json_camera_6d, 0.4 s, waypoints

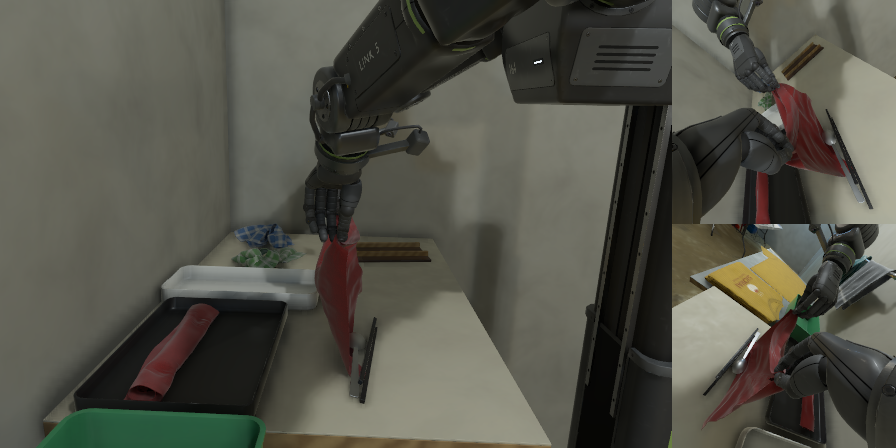R 16 -26 820, -2 97 24, -21 23 -95, 0, tips 14 39 102, 18 49 105, 3 45 104, -11 43 102, -24 45 92. L 7 15 645, -3 97 24, 18 24 -95, 0, tips 13 -42 101, 17 -47 105, 3 -46 104, -11 -42 102, -23 -44 92. Base. Camera 373, 2 -97 -24
{"right": {"position": [0.016, -0.026, 0.820], "rotation": [0.978, 0.069, -0.198, -0.208, 0.229, -0.951], "gripper": 0.000, "thumb": [0.014, 0.039, 0.102], "index": [0.018, 0.049, 0.105], "middle": [0.003, 0.045, 0.104], "ring": [-0.011, 0.043, 0.102], "little": [-0.024, 0.045, 0.092]}, "left": {"position": [0.007, 0.015, 0.645], "rotation": [0.983, -0.014, 0.181, 0.179, 0.237, -0.955], "gripper": 0.000, "thumb": [0.013, -0.042, 0.101], "index": [0.017, -0.047, 0.105], "middle": [0.003, -0.046, 0.104], "ring": [-0.011, -0.042, 0.102], "little": [-0.023, -0.044, 0.092]}, "base": [0.000, 0.000, 0.000]}

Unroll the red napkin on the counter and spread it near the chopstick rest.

{"right": {"position": [0.016, -0.053, 0.814], "rotation": [0.978, 0.068, -0.198, -0.209, 0.229, -0.951], "gripper": 0.000, "thumb": [0.015, 0.051, 0.096], "index": [0.017, 0.039, 0.101], "middle": [0.004, 0.042, 0.102], "ring": [-0.011, 0.044, 0.102], "little": [-0.024, 0.046, 0.092]}, "left": {"position": [0.008, -0.011, 0.639], "rotation": [0.987, -0.009, 0.163, 0.160, 0.229, -0.960], "gripper": 0.000, "thumb": [0.015, -0.050, 0.097], "index": [0.017, -0.038, 0.101], "middle": [0.004, -0.043, 0.103], "ring": [-0.011, -0.043, 0.102], "little": [-0.024, -0.044, 0.092]}, "base": [0.000, 0.000, 0.000]}
